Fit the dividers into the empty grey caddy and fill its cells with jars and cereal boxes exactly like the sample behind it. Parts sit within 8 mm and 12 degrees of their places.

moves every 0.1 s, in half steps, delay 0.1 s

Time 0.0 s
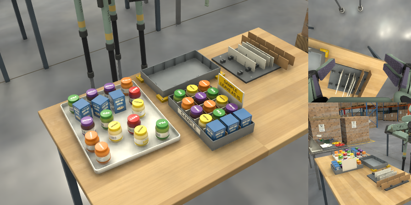C540 R570703695500600500564500577120e492662655

hold
B504498500
B513492500
B526484500
B539476500
B548471500
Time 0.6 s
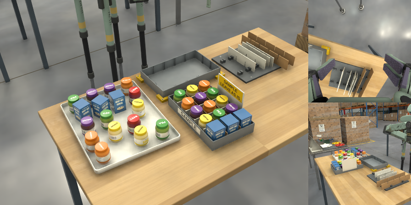C540 R573703688500600500564500577120e494662649

B552468500
B551468500
B549470500
B541475501
B528483500
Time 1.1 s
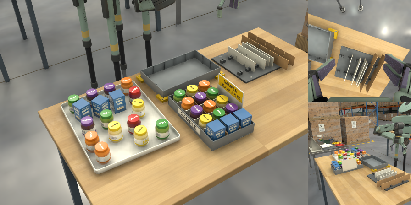C540 R583703659500600500564500577120e503662621

B515491500
hold
hold
hold
hold
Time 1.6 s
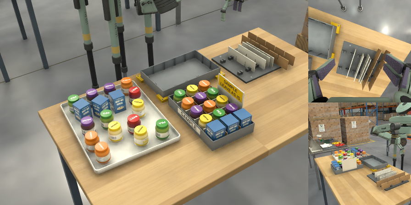C540 R585703653500600500564500577120e506662613

hold
hold
R502502501
R515514500500502500500
R534528500500506500460
R557546501500514500460
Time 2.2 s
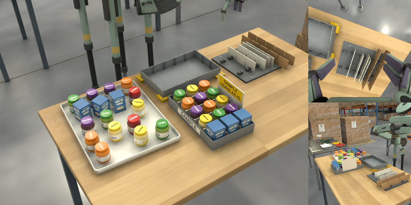C540 R586704653500600500565500576120e507663613

R576562502500520500460
R584572501500526500460
R588574500499528498460
R586572501499528498460
R584568501499524498460
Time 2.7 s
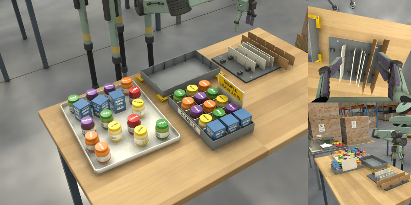C540 R602717653499600500576501565093e523668616

R568556502499516498460
R549540502499510498460
R525520501499506498460
R510506499499502498464
R502500499499500498500
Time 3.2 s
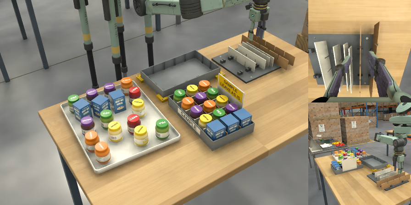C540 R619732654499600500585501552043e535675621

hold
hold
R507500488
R517500474
R528500454
